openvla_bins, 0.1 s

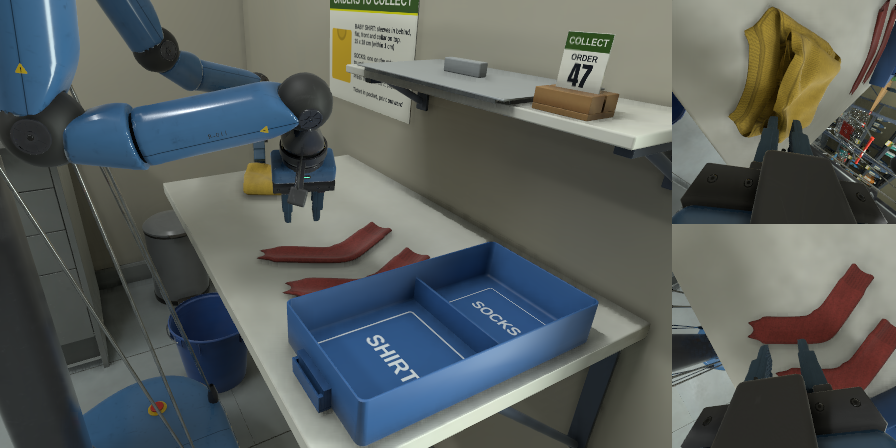R -58 -21 789, -7 63 78, 99 -6 15, 37. L -201 -172 1224, 9 95 -31, 12 -32 -94, 18. Base. Camera 1257, 1 -90 -44

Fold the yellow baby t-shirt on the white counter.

128 128 128 128 128 128 100 129 126 127 134 128 129 55 128 128 128
